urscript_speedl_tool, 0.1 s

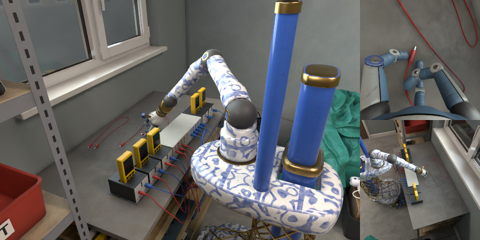R -220 727 1254, -60 79 13, 3 -14 99, 23, tips 0 -33 139, -18 -11 95, -4 1 144. Base. Camera 1501, -2 47 88, 100 4 0

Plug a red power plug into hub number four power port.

speedl(in_tool([0.005, -0.009, 0.005, 0.10, 0.04, -0.08]), a=5)
rq_move(214)
set_thumb([0.000, 0.000, 0.000])
set_index([0.000, 0.000, 0.000])
set_middle([0.000, 0.000, 0.000])
set_base([0.000, 0.000, 0.00])
